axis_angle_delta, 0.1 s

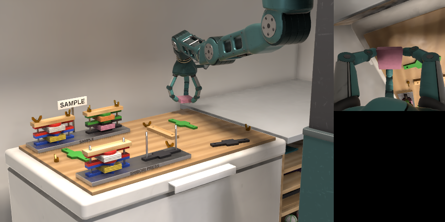R 683 -230 78, 0 0 -100, -61 79 0, 59, tips 0 -39 150, 35 20 149, -30 17 148. Base. Camera -779 1239 618, 70 -66 -27, -69 -73 -1

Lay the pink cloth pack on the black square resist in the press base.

position: 0.0 0.0 2.3; rotation: 0.41 0.81 -0.41 0.1; gripper: 4.4; thumb: 0.0 1.4 -0.4; index: -2.1 -1.2 -0.7; middle: 1.7 -0.8 -0.7
base: 0.0 0.0 0.0
